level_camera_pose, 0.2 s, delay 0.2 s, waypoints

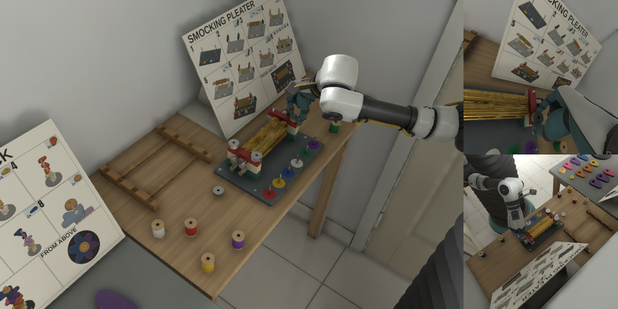R 191 693 831, 0 100 1, -39 -1 92, 11, tips 14 27 125, 17 63 126, 6 44 69, -10 42 62, -22 41 56. Base. Camera 789, 2 71 70, 100 -3 0
R548673458500600501461499592011t500500500i500500500m500500500r500500500l500500500 B500500500

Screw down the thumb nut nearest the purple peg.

R548673458499600501460499592017t503496499i498506499r500500499l501500499 B501500500
